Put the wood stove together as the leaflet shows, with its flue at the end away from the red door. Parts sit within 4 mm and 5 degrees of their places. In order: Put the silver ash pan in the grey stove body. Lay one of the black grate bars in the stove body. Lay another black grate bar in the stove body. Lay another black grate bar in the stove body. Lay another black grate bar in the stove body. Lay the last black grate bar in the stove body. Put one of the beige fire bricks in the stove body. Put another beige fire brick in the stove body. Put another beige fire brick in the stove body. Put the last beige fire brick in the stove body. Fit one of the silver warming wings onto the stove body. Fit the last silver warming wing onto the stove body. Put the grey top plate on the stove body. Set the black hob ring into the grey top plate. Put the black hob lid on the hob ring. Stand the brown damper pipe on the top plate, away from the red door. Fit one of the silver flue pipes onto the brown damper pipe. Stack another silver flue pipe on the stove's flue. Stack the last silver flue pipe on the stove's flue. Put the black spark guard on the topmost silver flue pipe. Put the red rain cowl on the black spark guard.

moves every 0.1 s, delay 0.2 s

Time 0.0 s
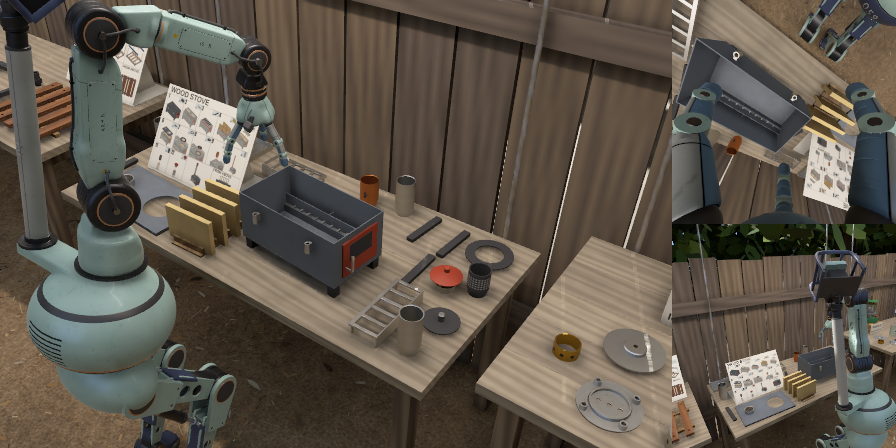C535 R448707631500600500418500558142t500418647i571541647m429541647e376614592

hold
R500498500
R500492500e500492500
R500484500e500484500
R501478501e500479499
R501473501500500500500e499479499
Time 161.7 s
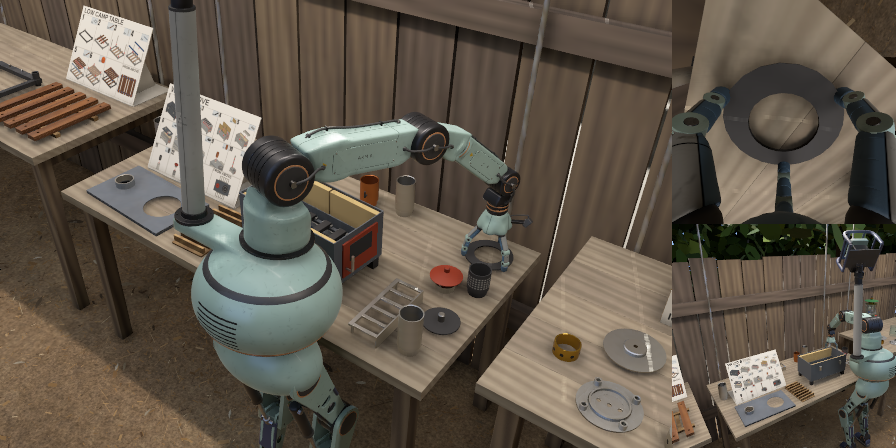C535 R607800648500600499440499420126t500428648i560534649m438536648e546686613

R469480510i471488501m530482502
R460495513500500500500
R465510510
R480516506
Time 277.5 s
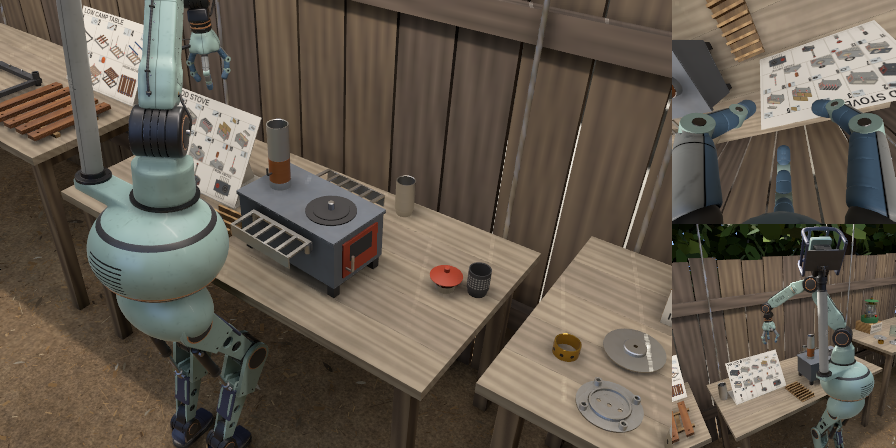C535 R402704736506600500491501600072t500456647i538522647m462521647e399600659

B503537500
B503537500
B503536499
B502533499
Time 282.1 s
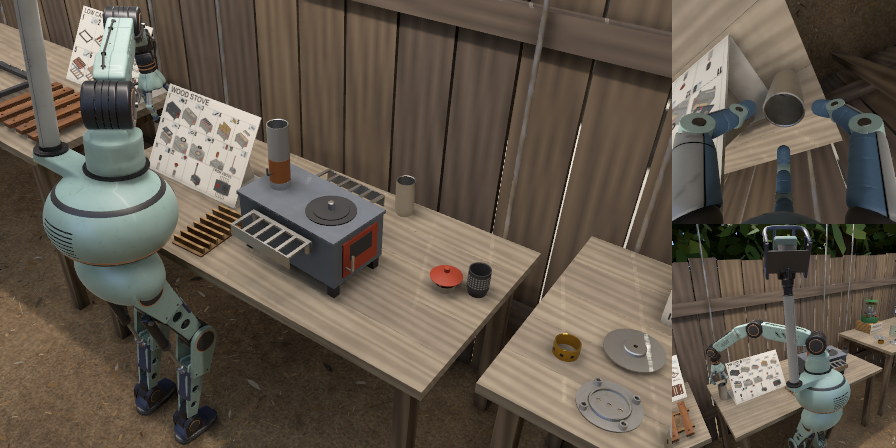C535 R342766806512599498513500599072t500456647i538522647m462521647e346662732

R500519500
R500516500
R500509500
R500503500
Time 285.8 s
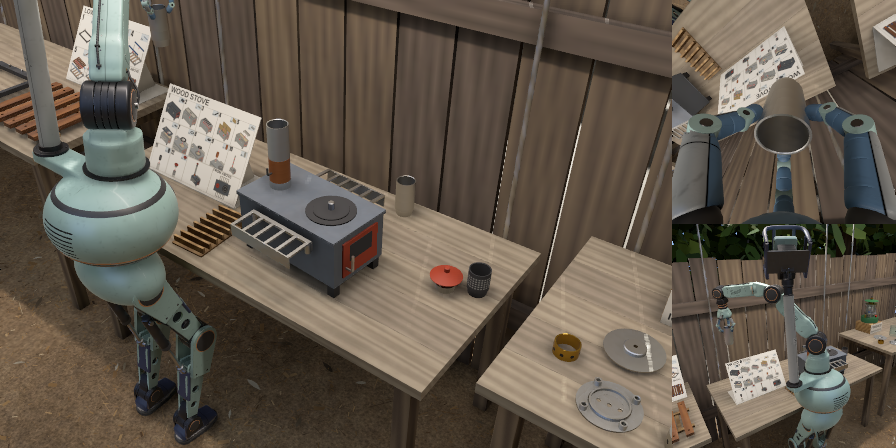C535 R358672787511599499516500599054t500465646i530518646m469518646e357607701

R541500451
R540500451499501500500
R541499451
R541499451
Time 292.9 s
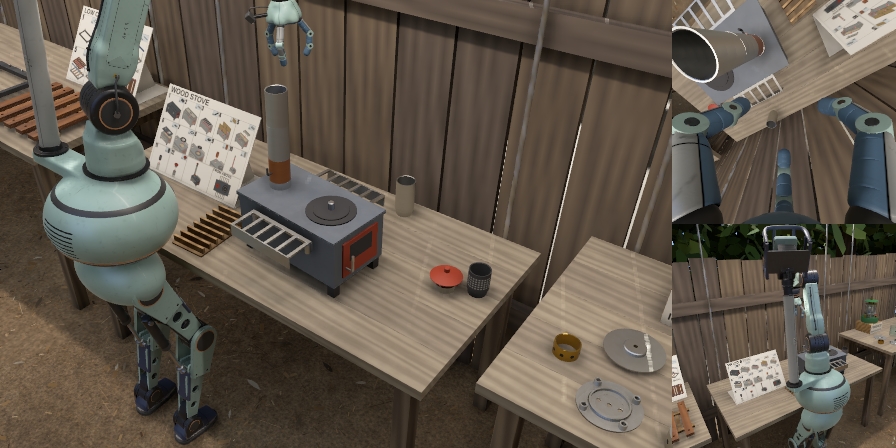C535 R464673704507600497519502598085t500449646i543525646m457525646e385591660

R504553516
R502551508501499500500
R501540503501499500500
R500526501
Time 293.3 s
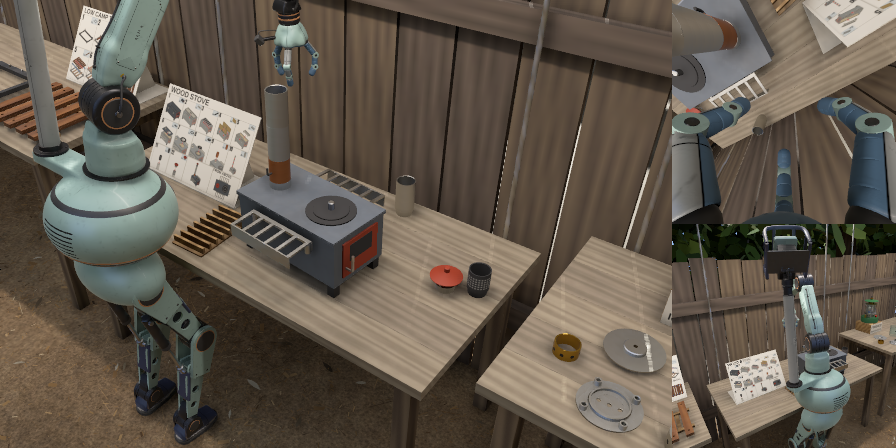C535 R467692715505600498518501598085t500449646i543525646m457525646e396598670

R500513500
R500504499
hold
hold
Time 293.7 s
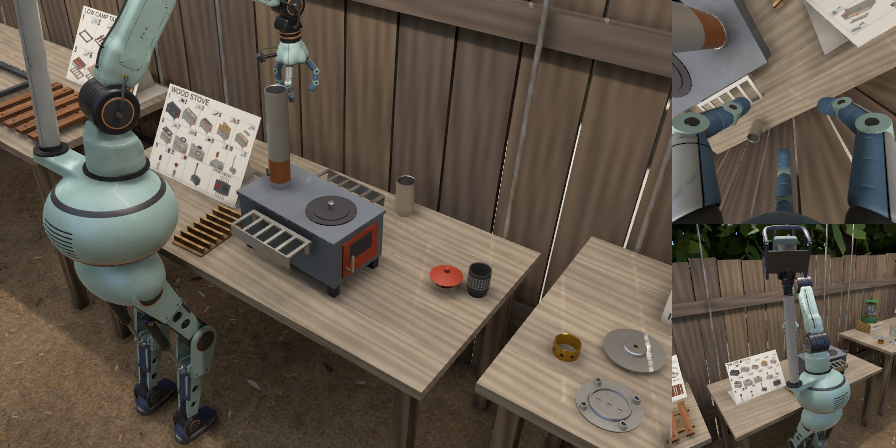C535 R467704716505600499517500598085t500449646i543525646m457525646e399601673

hold
B500498500
B500495500
B500491500
B500488500
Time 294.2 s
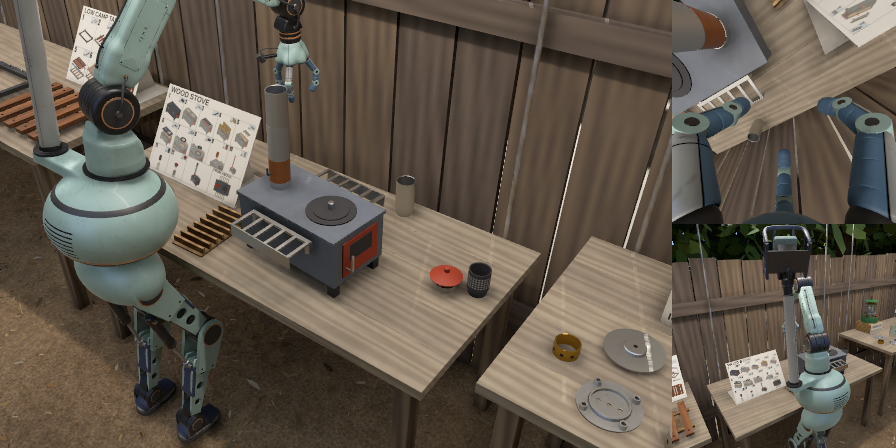C535 R467704715505600499517500598085t500449646i543525646m457525646e400601672

B500485500
B500481500
B500478500
B500475500
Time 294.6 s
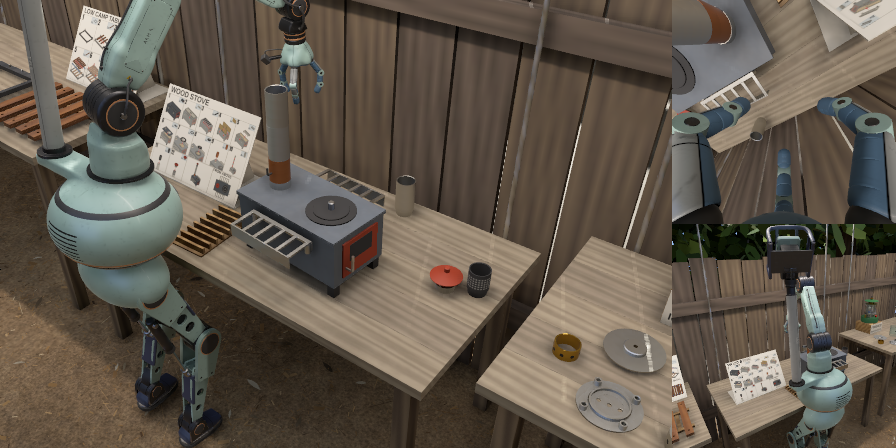C535 R471704712505600499517500598085t500449646i543525646m457525646e403601669

B500473500
B500471500
B500469500
B499467500
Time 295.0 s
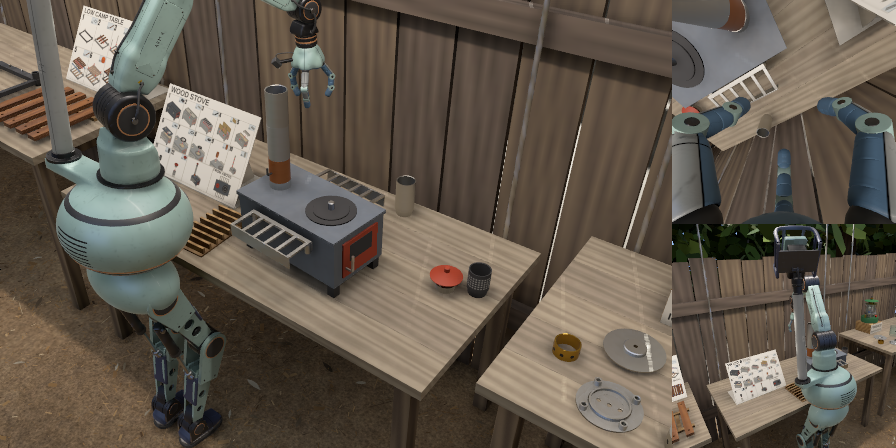C535 R479704706505600499517500598085t500449646i543525646m457525646e412601663

B499465500
B500463500
B500461500
B500461500
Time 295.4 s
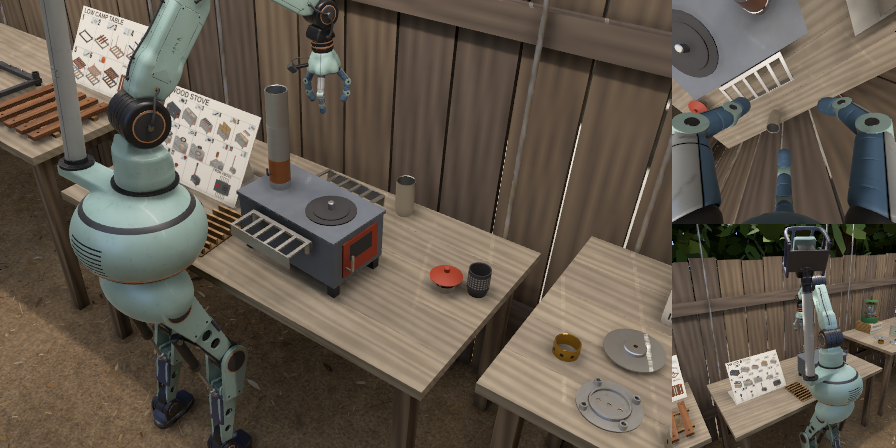C535 R491704697505600499517500598085t500449646i543525646m457525646e423601654

B500462500
B500462500
B500462500
B500462500
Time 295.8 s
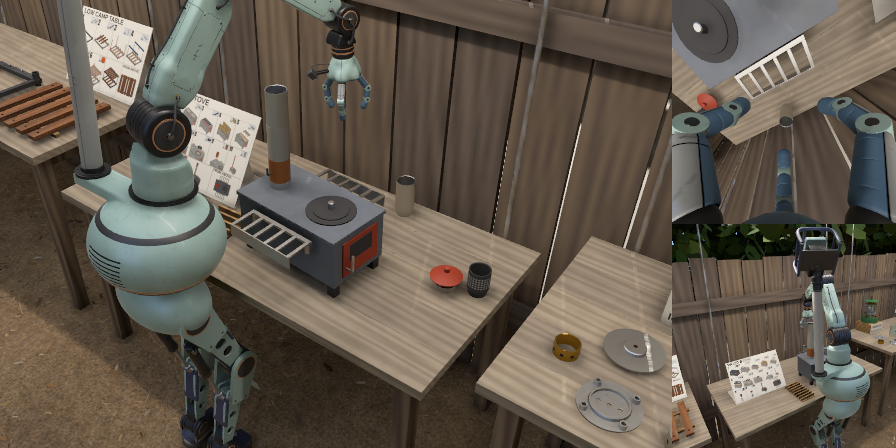C535 R504704687505600499517500598085t500449646i543525646m457525646e437601644

B500463499
B499465499
B499466500
B500468501
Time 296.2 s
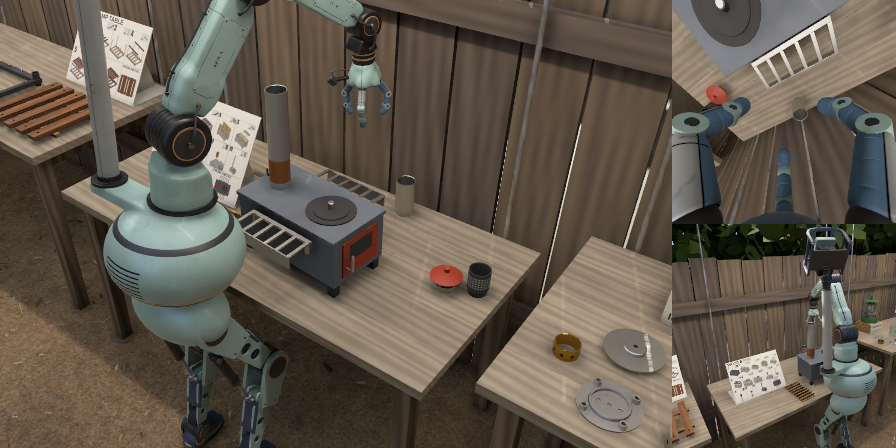C535 R518704677505600499517500598085t500449646i543525646m457525646e450601634

B500470500
B500473500
B500475500
B500478500
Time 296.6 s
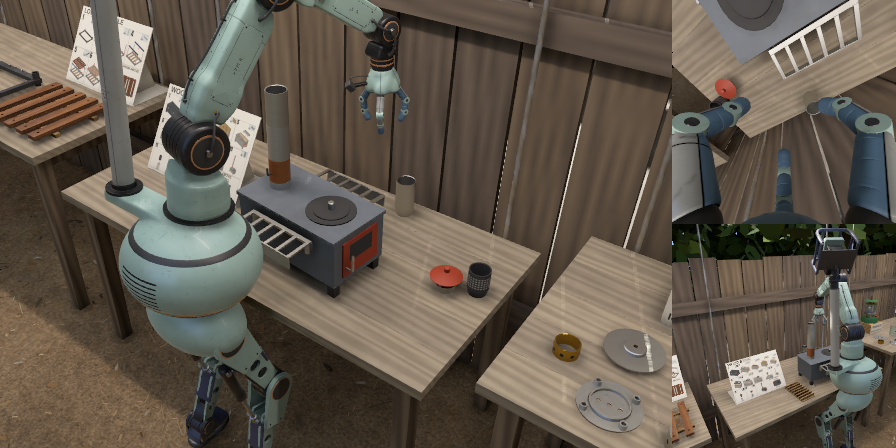C535 R529704668505600499517500598085t500449646i543525646m457525646e461601625

B500481500
B500484500
B500487500
B500491500
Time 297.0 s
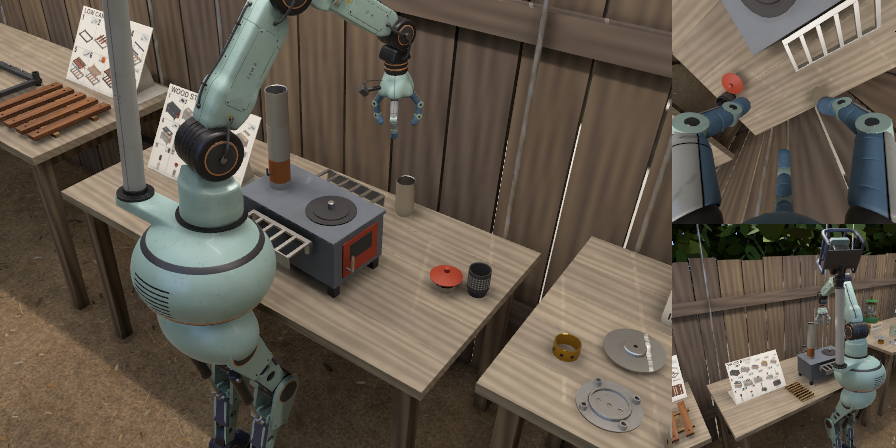C535 R537704662505600499517500598085t500449646i543525646m457525646e469601619

B500494500
hold
hold
hold
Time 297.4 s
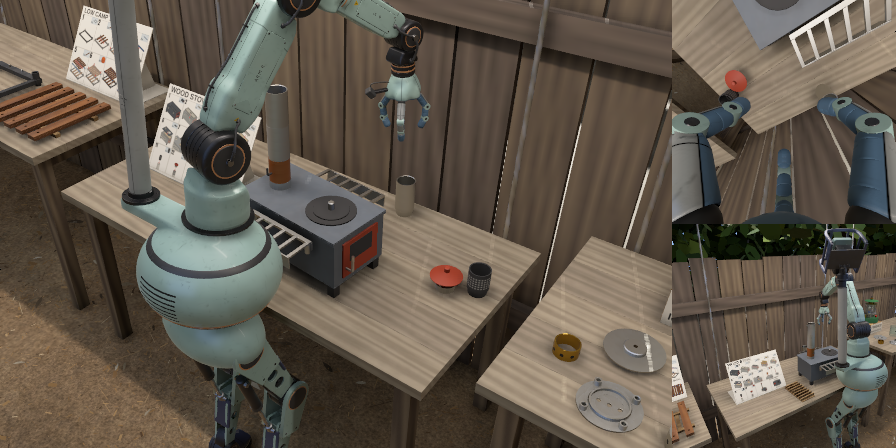C535 R540704659505600499517500598085t500449646i543525646m457525646e473601616

hold
hold
R503501511
R505502525
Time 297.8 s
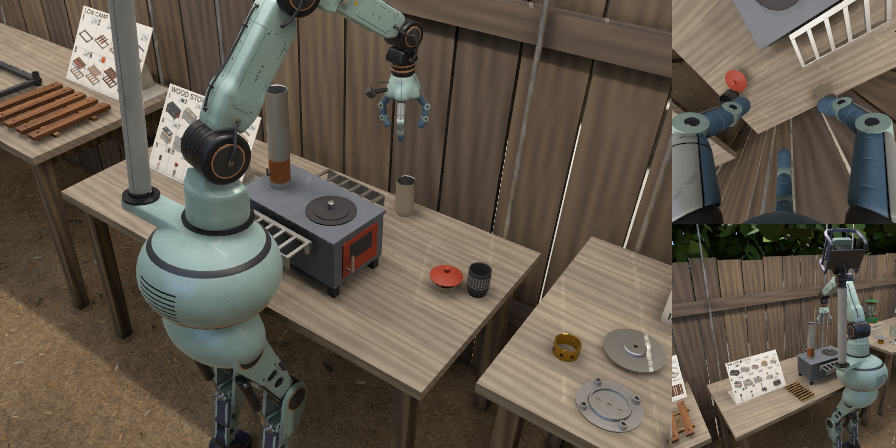C535 R540704659505600499517500598085t500449646i543525646m457525646e473601616

R508506539500499501500
R511511549
R512519552501499501500
R511527551501498501500
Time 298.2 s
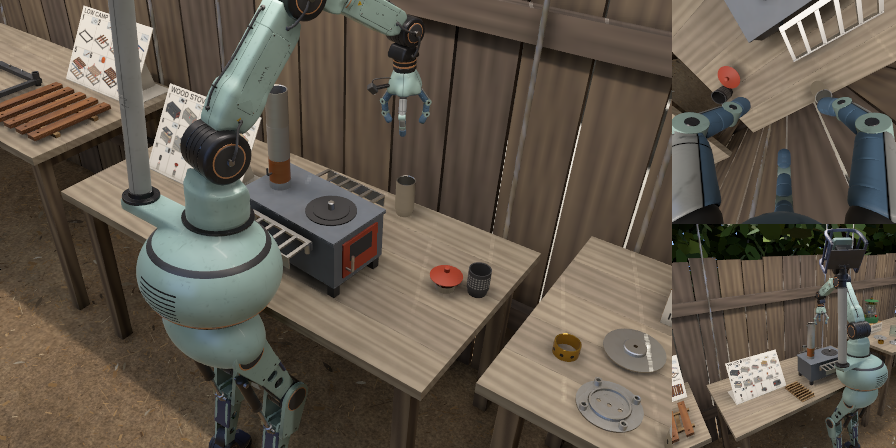C535 R542705669505600499517500599085t500449646i543525646m457525646e476606622

R510536545501498501500
R509543539501499501500
R508550532501499501500
R506554526
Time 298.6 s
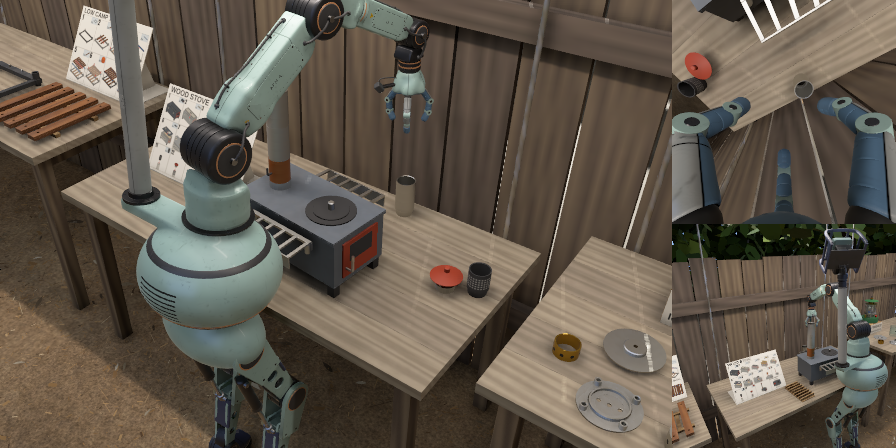C535 R547717691503600499515501599085t500449646i543525646m457525646e485623636

R505557519501499500500
R503558514501499501500
R502557509
R502553505
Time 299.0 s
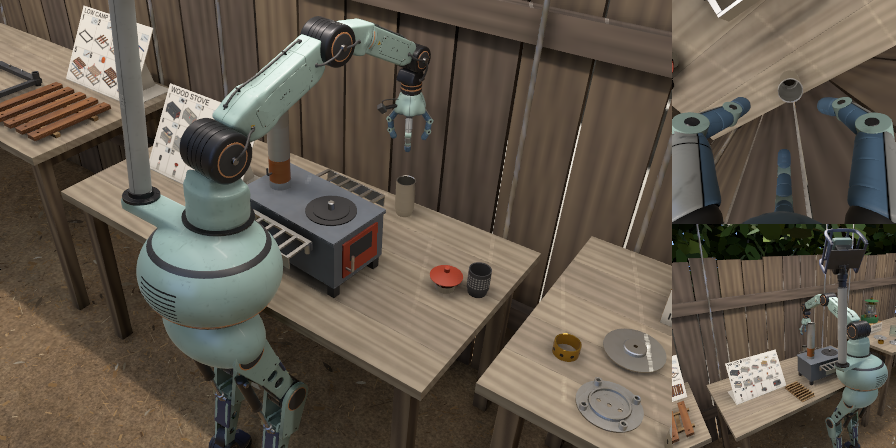C535 R549740702501600499513501599085t500449646i543525646m457525646e491643646

R501541502
R500527501501499500500
R500513500
hold
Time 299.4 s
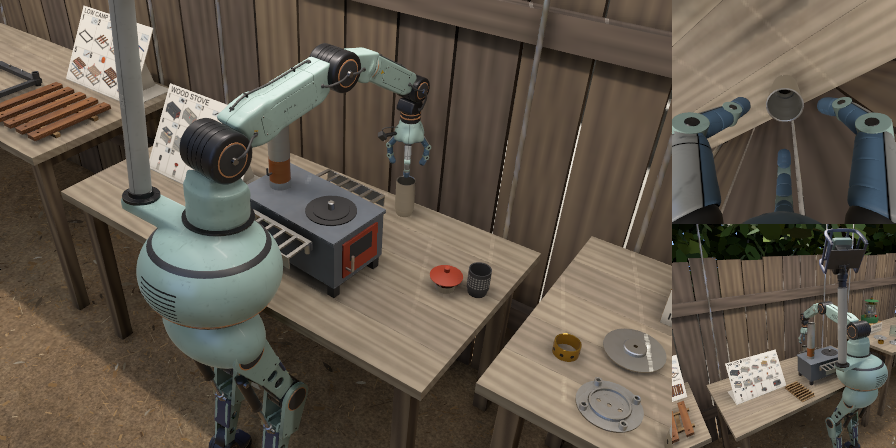C535 R550762705500600499513501599085t500449646i543525646m457525646e495660650

hold
hold
R501508501t500505500i495497500m504497500
R501516501
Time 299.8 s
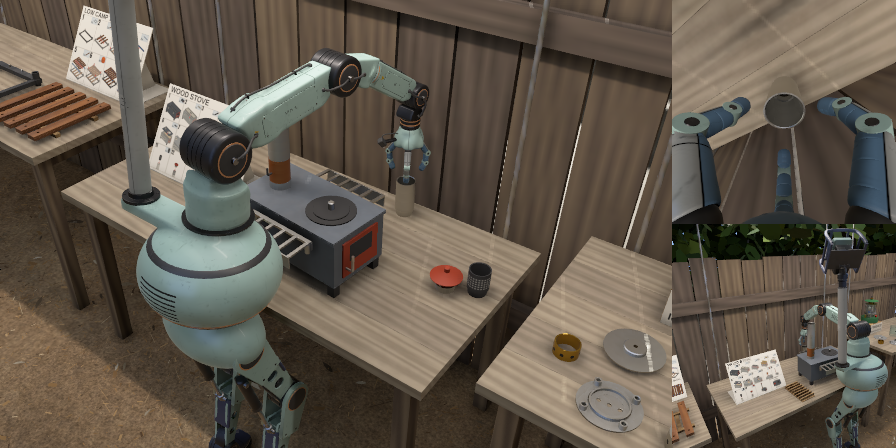C535 R550765705500600500512500599085t500449646i543525646m457525646e495662650

R500522500t500505500m504497500
R500521501t500505500i496497500m504498500
R500520500500501500500t500505500i496498500m504498500
R500515500t500505500i496498500m504498500
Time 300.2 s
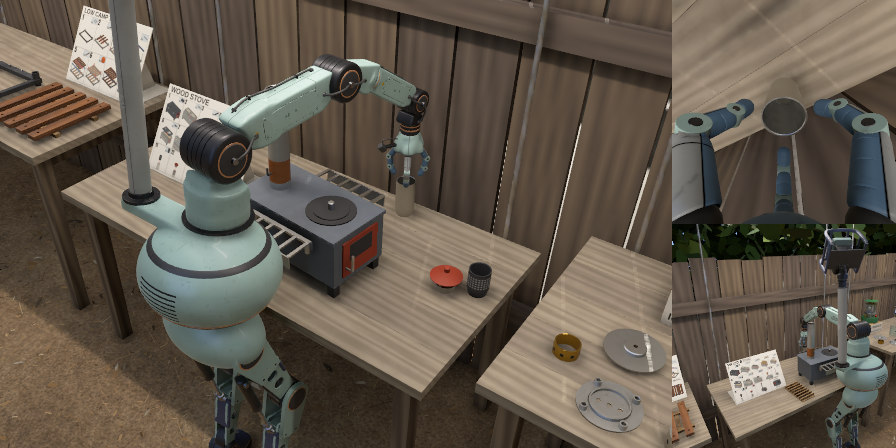C535 R550771705500600500512500599076t500454646i539523646m460523646e496667651

R500509500t500504500i496498500m504498500
Rt500504500i496498500m504498500
Rt500504500i496498500m504498500
Rt500504500i496498500m504498500
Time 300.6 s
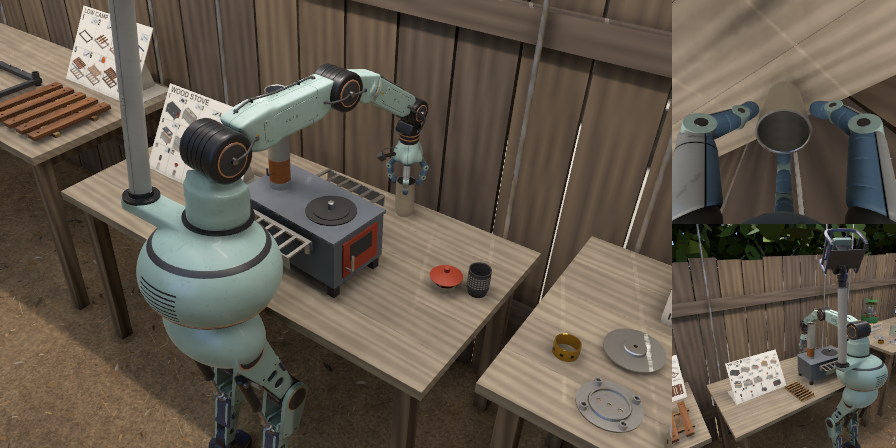C535 R550778705500600500513500599065t500460646i535520646m464520646e496673651

Rt500504500i496498500m504498500
Rt500499500i501500500m501499500
Rt500508498i490493497m511493497
Rt500518494i478487491m522487491
Rt500525491i470483486m530483486
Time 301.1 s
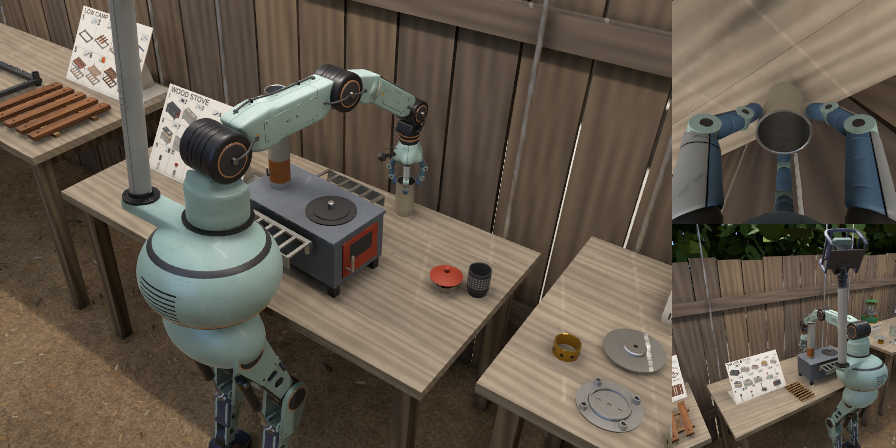C535 R550778705500600500513500599058t500463647i532519647m468519647e496673651

hold
hold
hold
Rm528483486
R500499500
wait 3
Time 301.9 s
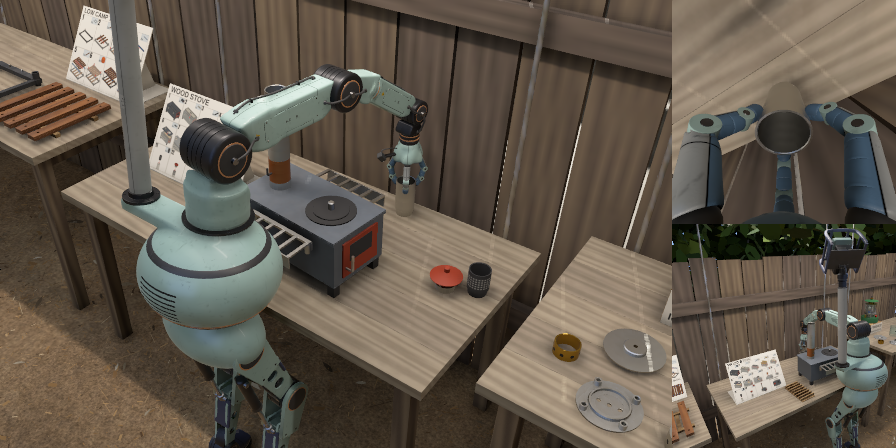C535 R550778705500600500513500599054t500465646i530518646m470517646e496673651

R499488500
R499474499
R496458498
R491448496
R486440495
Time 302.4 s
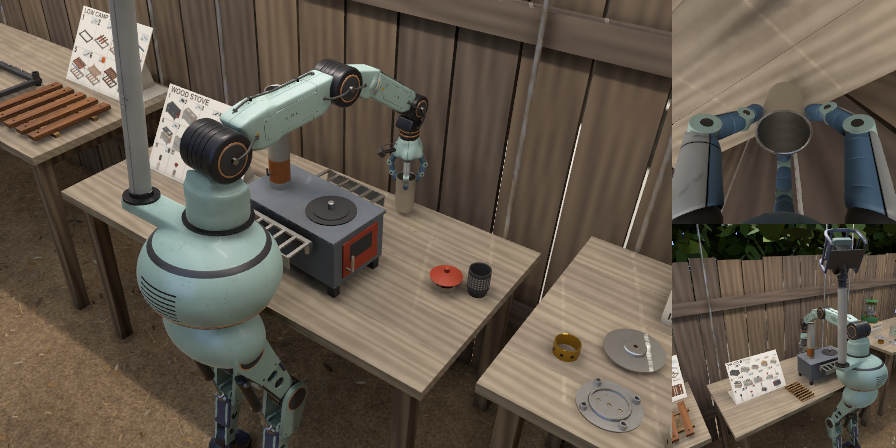C535 R550772705500600500513500599054t500465646i530518646m470517646e496667651

R481438492
R478439491500501501500
R476438490
R474440490499501500500
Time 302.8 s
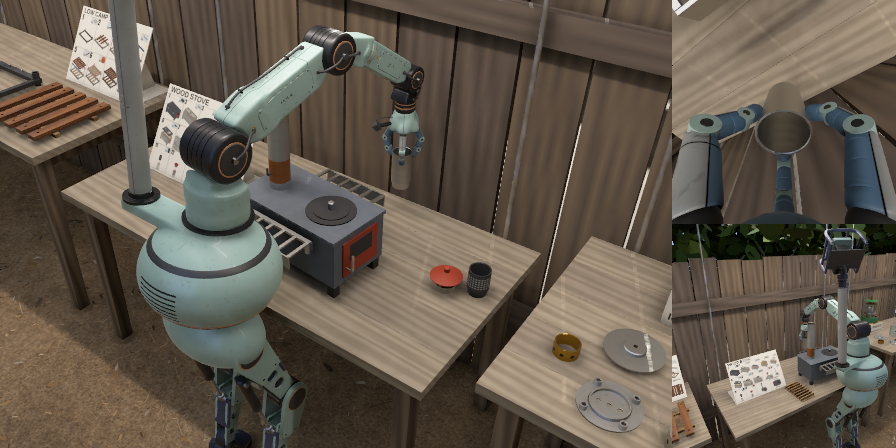C535 R544748703500600500513500599054t500465646i530518646m470517646e490644648

R472441490499501500500
R470441489
R470442488500501501500
R469441488500502501500
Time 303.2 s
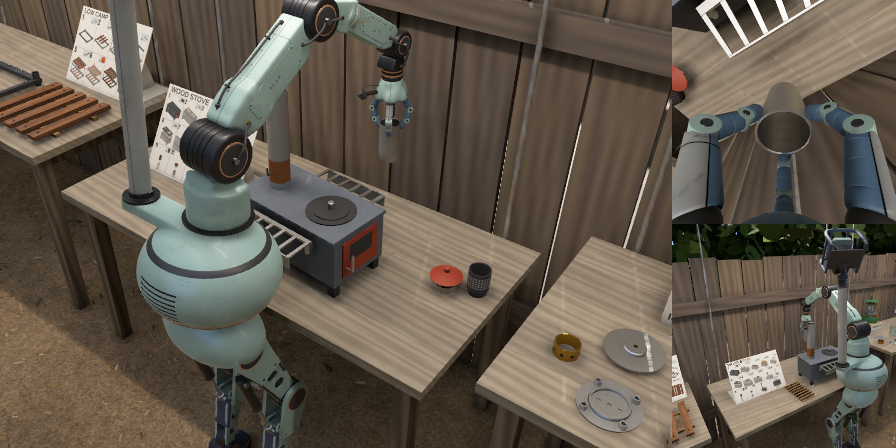C535 R533722699501600501515499599054t500465646i530518646m470517646e480621640

R469443488
R468443488499501501500
R467444488499501501500
R466444487
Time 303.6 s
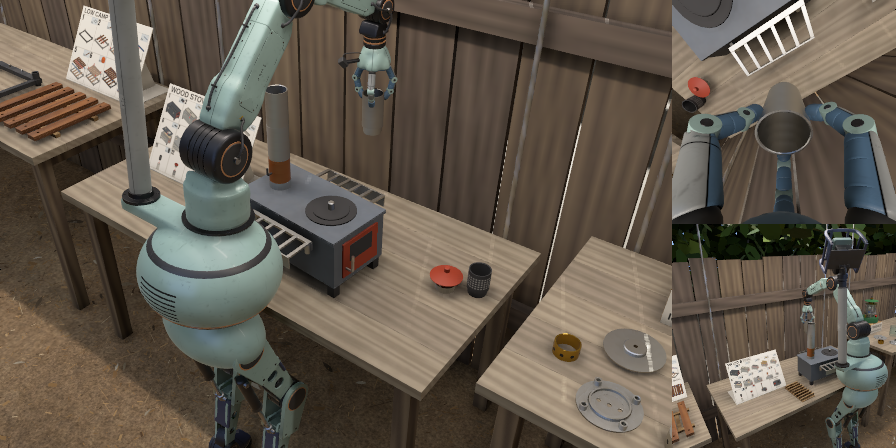C535 R520696693500600501516499599054t500465646i530518646m470517646e467605629

R464445486500501501500
R463447486500502501500
R461449485
R458452484499501500500
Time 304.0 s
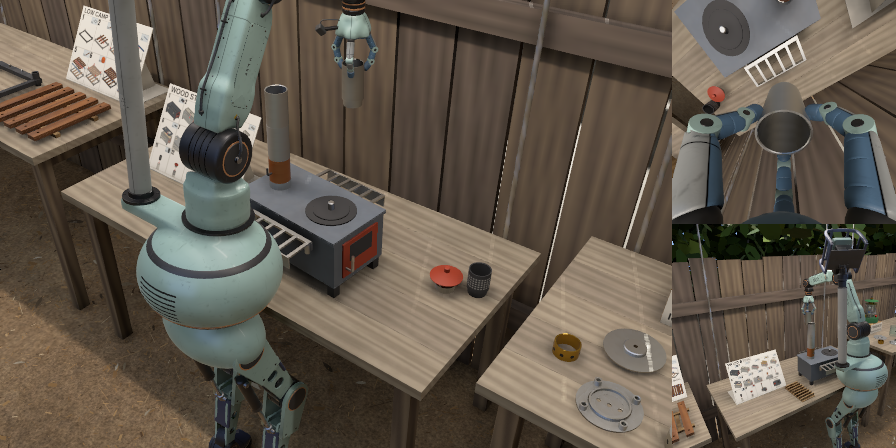C535 R506672688500600501518499598054t500465646i530518646m470517646e455594617

R454456483499501500500
R449467481500502501500
R445477479
R443491478499501501500
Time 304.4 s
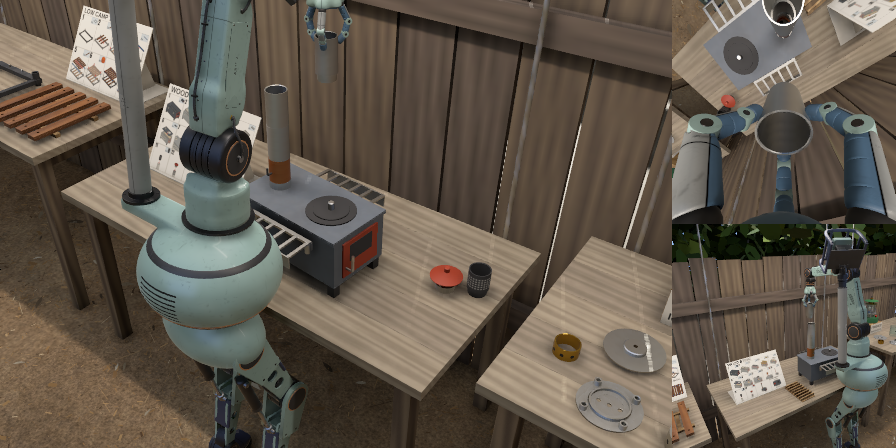C535 R487652681501600501520499598053t500465646i530518646m470517646e444588604

R446504480499501501500
R459513485
R477516492
R490511497
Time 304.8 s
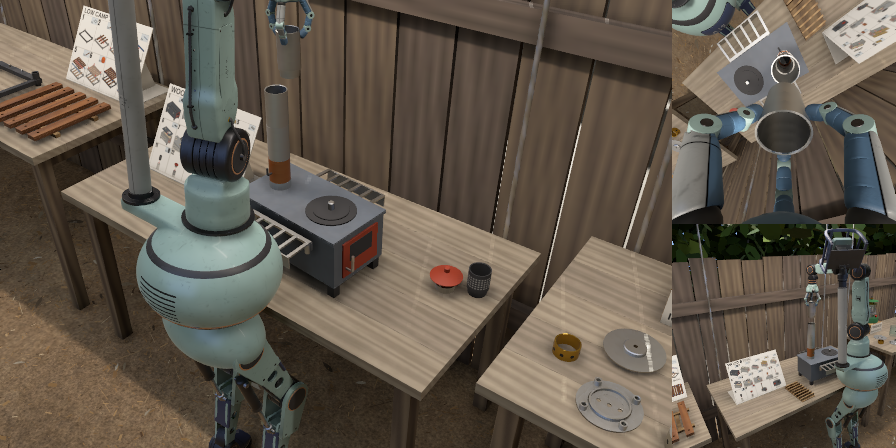C535 R463647671501600500522499598053t500465646i530518646m470517646e435585588

hold
hold
hold
R500501501
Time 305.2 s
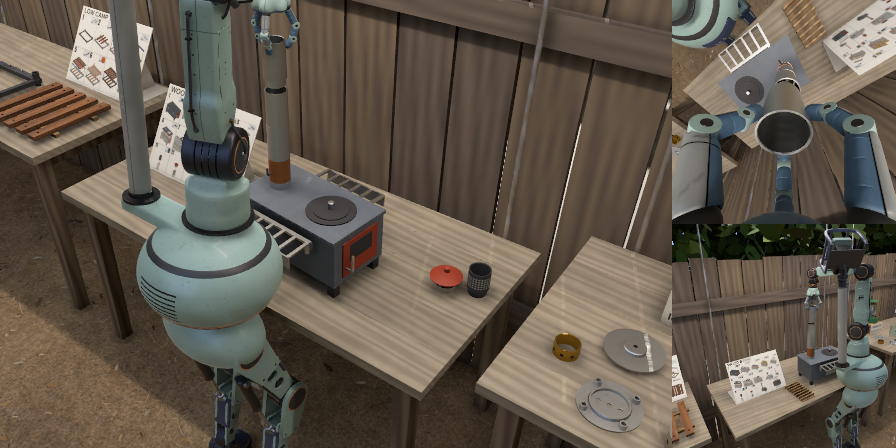C535 R457652669500600500522500598053t500465646i530518646m470517646e434585584

R500503503
R500504503500501501500
R500504503
R499504502
R499505501499500500500
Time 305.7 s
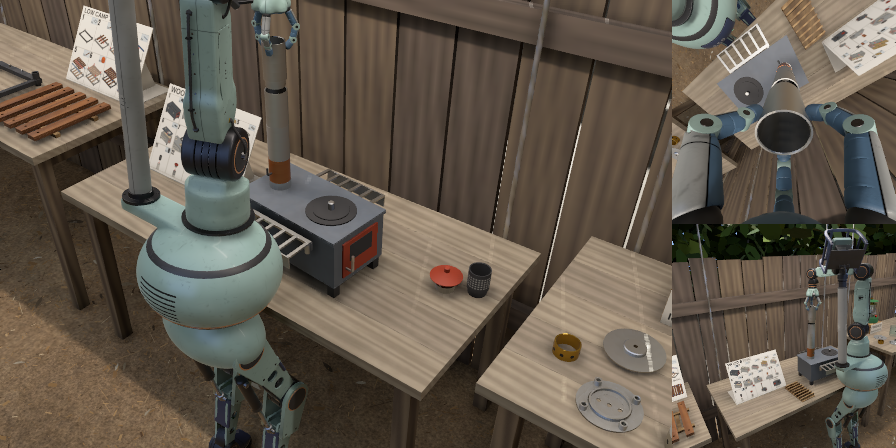C535 R457653670499600500522500597053t500465646i530518646m470517646e435585585

R500505500
R500505500
R500505500
R500505500
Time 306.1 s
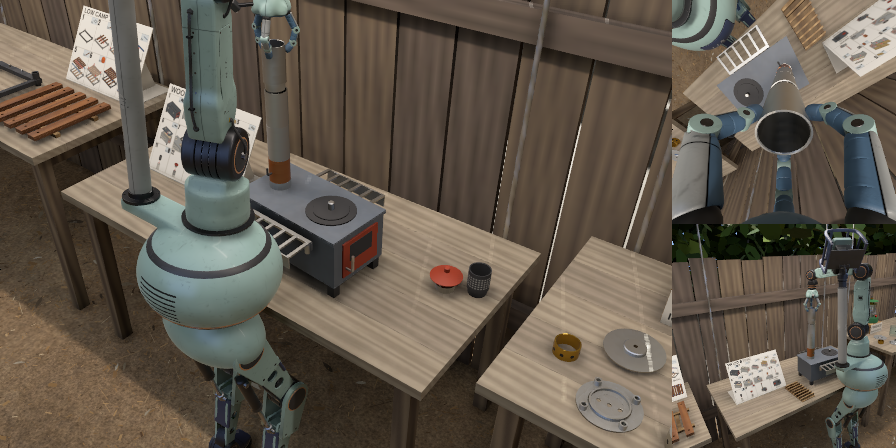C535 R457655670499600499523501597053t500465646i530518646m470517646e435585587

R500505500
R500505500
R500505500
R500505500
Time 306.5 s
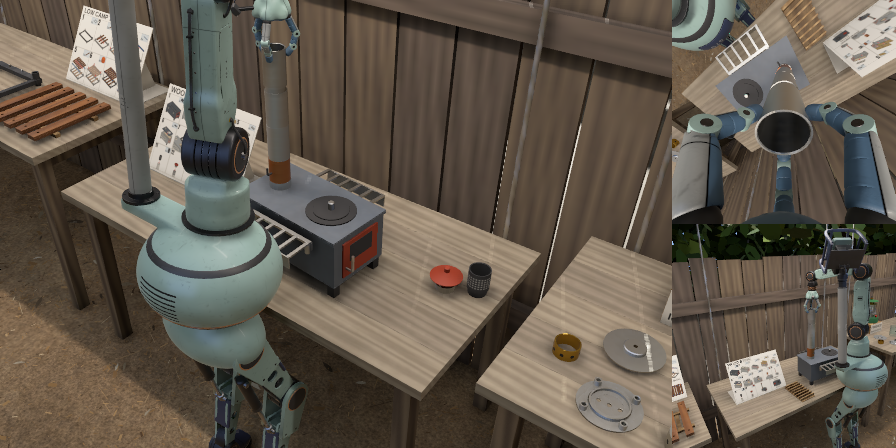C535 R457658670499600499523501597053t500465646i530518646m470517646e435585587

R500505499
R500505499
R500503500
hold
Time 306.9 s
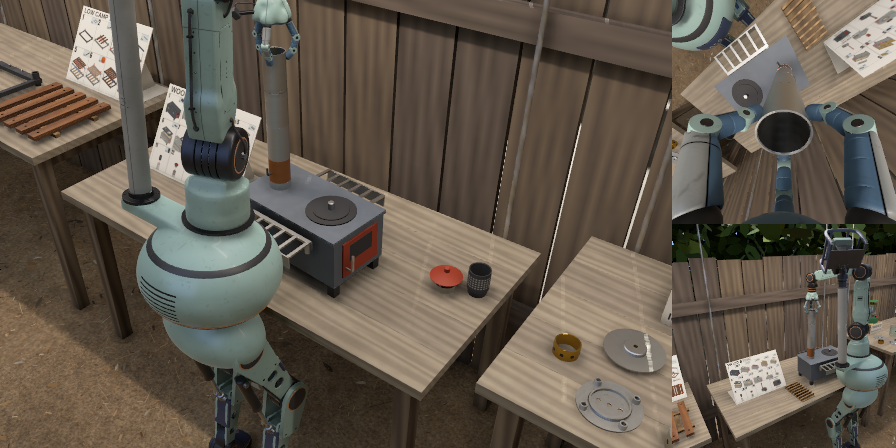C535 R457660670499600499523501597053t500465646i530518646m470517646e435585587

hold
R500501500t500512496i485491495m515491495
Rt500501500i499500500m501500500
Rt500498500i502501500m498501500
Rt500496500i503502500m497502500
Rt500491500i508504500m492504500
Rt500490500i508505500m492505500
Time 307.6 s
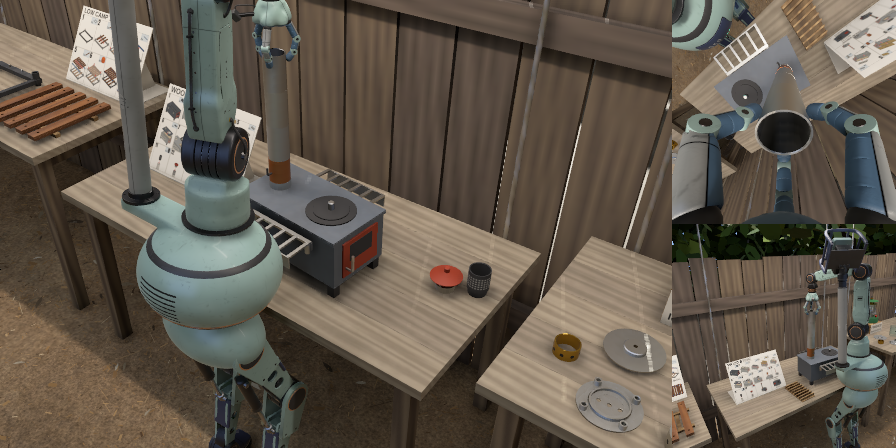C535 R457661670499600499523501597058t500463646i532519646m468519646e435585587

Rt500494500i506503500m494503500
hold
R500494500
R500482500
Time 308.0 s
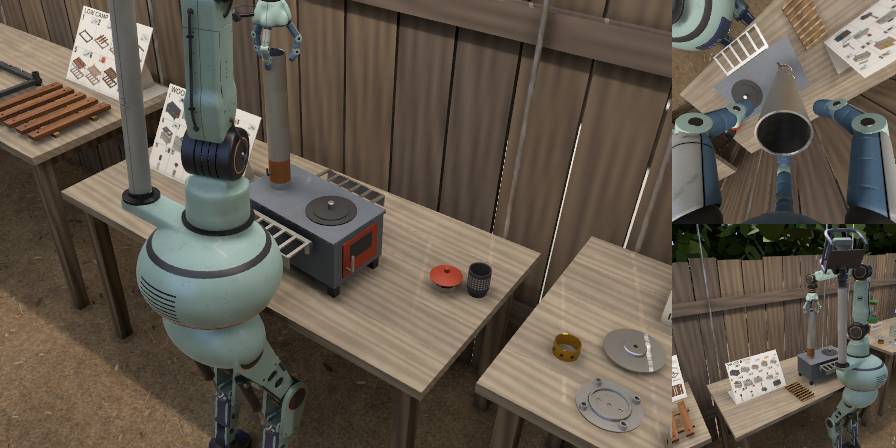C535 R457661670499600499523501597076t500454646i539523646m461523646e435585587

R500475500
R500475500
R500482500
R500492500
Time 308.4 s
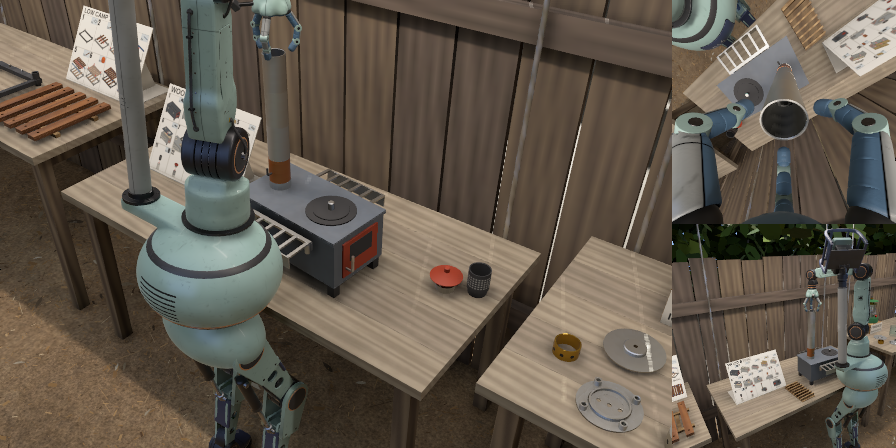C535 R457653670499600499523501597076t500454646i540523646m460523646e435585586

hold
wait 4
R500501500
hold
hold
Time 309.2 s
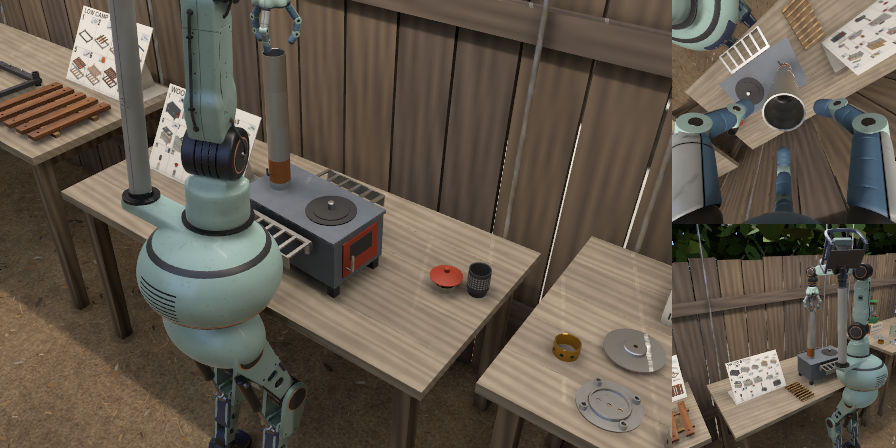C535 R457650670499600499523501597076t500454646i540523646m460523646e435585586

hold
R508491496500501500500t500496501i504502501m496503501
R518483491
R535484484500502500500m497502500
R549492478500504499500i501501500
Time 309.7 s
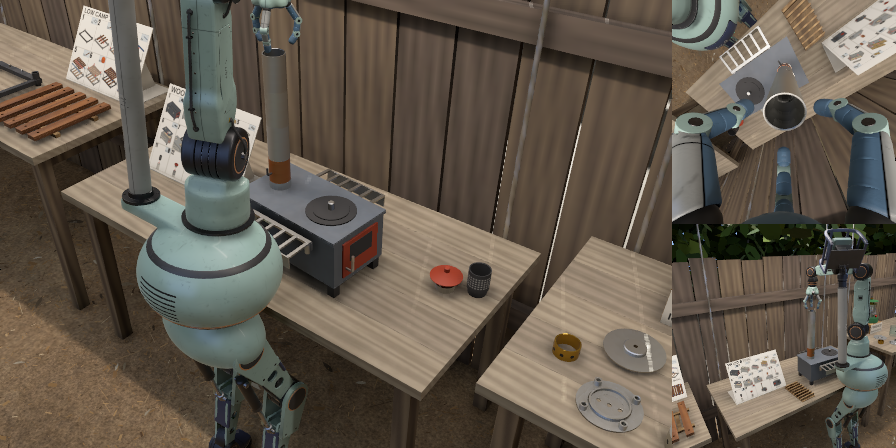C535 R458649670499600499523501597078t500453646i541523646m459523646e435585586

R556503475500505499500
R556514475500504499500
R553525476500504499500
R552532477499504499500
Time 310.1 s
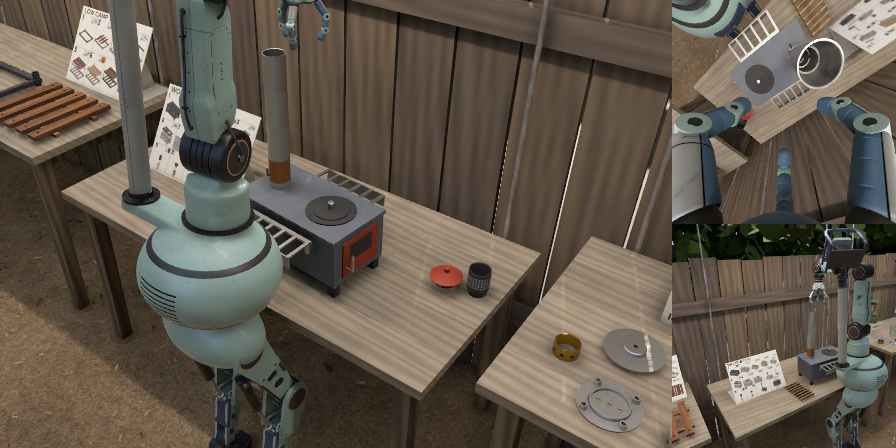C535 R478645661499600500528500596084t500450647i543525647m457525647e433585586

R550537478499504499500
R548539480500504499500
R546541480500504499500
R546543479499505498500
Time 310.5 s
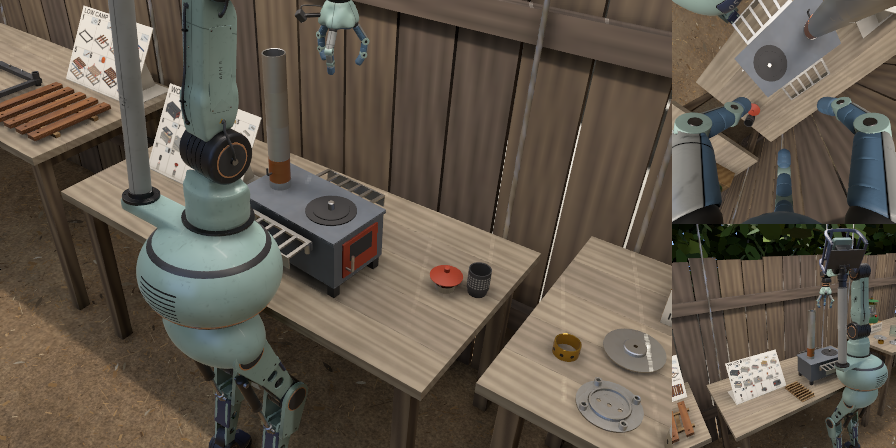C535 R500658651498600500534500594084t500450647i543525647m457525646e437585592

R545543480499505498500
R544543481500504499500
R545546481500504499500
R545546481500504499500
